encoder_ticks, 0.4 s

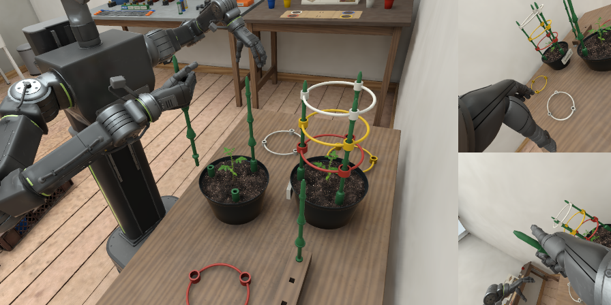R joints 69 49 -63 124 129 -12 57, 408 30 458, -45 87 21, 88 47 -7, 0, tips 54 81 66, 18 40 61, 4 40 57, -10 37 51, -24 37 47. L joints -66 58 96 139 90 -81 17, 296 416 312, 0 0 -100, -100 0 0, 81, tips 13 10 103, 18 -89 104, 3 -90 105, -11 -90 102, -24 -88 86. Torso joints 647. Base. Camera 943 -407 737, -55 56 -62, 77 63 -11
2828,2600,1328,3461,3513,1908,2700,0,54,81,66,18,40,61,4,40,57,-10,37,51,-24,37,47,1292,2711,3137,3626,3076,1128,2245,81,13,10,103,18,-89,104,3,-90,105,-11,-90,102,-24,-88,86,647,0,0,2048

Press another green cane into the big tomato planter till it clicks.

2885,2502,1235,3456,3464,1959,2736,0,54,80,67,19,41,59,4,40,55,-10,37,49,-24,37,46,1292,2711,3138,3627,3077,1127,2246,81,13,10,103,18,-89,104,3,-90,105,-11,-90,102,-24,-88,86,647,0,0,2048
